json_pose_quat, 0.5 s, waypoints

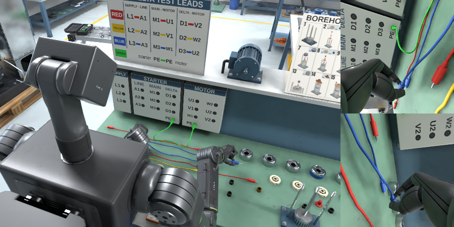R 553 -323 54, 19 -63 -75, 98 14 14, 3, tips 12 28 105, 14 49 106, 5 38 53, -8 35 48, -18 35 43. L 544 114 54, 20 54 -82, -98 11 -17, 3, tips 11 -27 105, 13 -48 106, 6 -37 53, -8 -35 48, -18 -35 43. Base. Camera -260 -311 889, 75 25 -61, 33 -94 2
{"right": {"position": [0.553, -0.323, 0.054], "rotation": [0.306, 0.632, 0.689, -0.179], "gripper": 0.003, "thumb": [0.012, 0.028, 0.105], "index": [0.014, 0.049, 0.106], "middle": [0.005, 0.038, 0.053], "ring": [-0.008, 0.035, 0.048], "little": [-0.018, 0.035, 0.043]}, "left": {"position": [0.544, 0.114, 0.054], "rotation": [0.271, -0.653, 0.694, 0.134], "gripper": 0.003, "thumb": [0.011, -0.027, 0.105], "index": [0.013, -0.048, 0.106], "middle": [0.006, -0.037, 0.053], "ring": [-0.008, -0.035, 0.048], "little": [-0.018, -0.035, 0.043]}, "base": [0.000, 0.000, 0.000]}

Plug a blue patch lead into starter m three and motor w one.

{"right": {"position": [0.566, -0.295, 0.103], "rotation": [0.369, 0.473, 0.790, -0.122], "gripper": 0.000, "thumb": [0.014, 0.042, 0.101], "index": [0.015, 0.036, 0.102], "middle": [0.006, 0.038, 0.053], "little": [-0.018, 0.035, 0.044]}, "left": {"position": [0.558, 0.108, 0.103], "rotation": [0.330, -0.491, 0.801, 0.091], "gripper": 0.000, "thumb": [0.013, -0.039, 0.101], "index": [0.015, -0.037, 0.102], "middle": [0.006, -0.038, 0.053], "ring": [-0.008, -0.036, 0.048], "little": [-0.018, -0.034, 0.044]}}
